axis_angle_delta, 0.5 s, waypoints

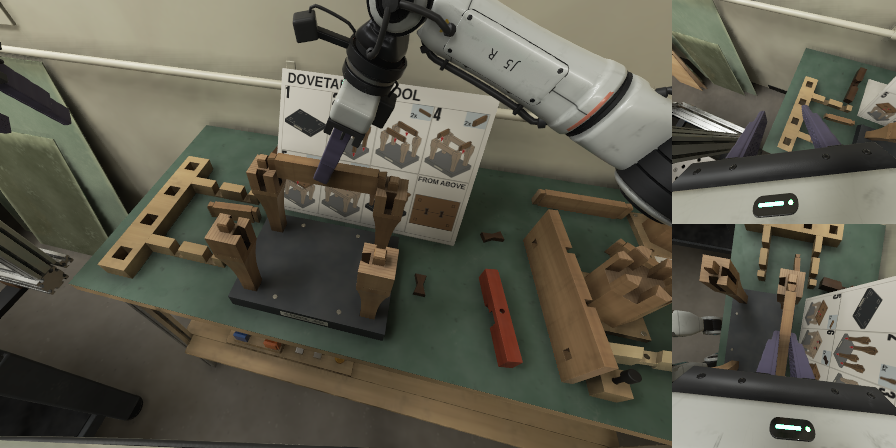R 521 33 220, 8 33 -94, 98 -21 1, 17. L 512 444 311, 55 17 -82, 30 -95 0, 66. Base. Head 2 52. Camera 145 3 555, 62 2 -79, 3 -100 0

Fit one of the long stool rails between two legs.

right position: 0.0 0.0 -1.3; gripper: 0.0
left position: 0.0 0.0 0.0
base: 0.0 0.0 0.0
